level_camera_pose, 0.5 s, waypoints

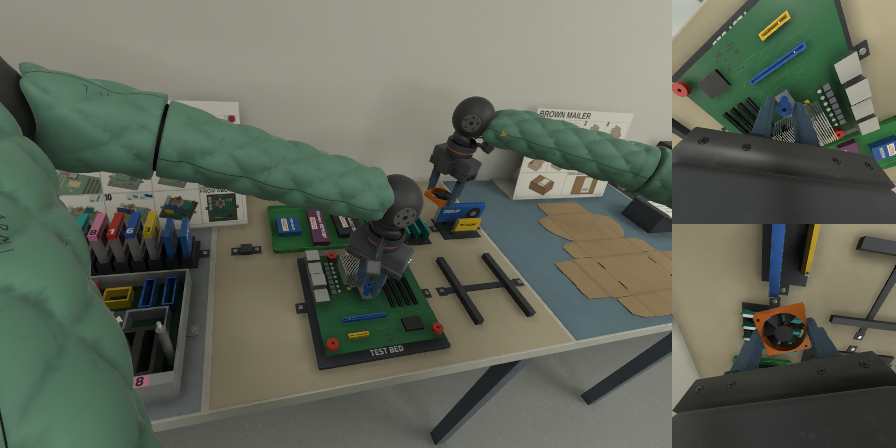R 341 448 705, 0 100 0, 56 0 -83, 59. L 138 503 426, 0 100 0, -84 0 54, 26. Base. Camera 1380, 9 64 77, 99 -14 0
R585612426500600500556500417059 L534626357500600500416500554026 B500500500

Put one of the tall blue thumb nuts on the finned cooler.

R585612426500600500556500417053 L534626357500600500414500449026
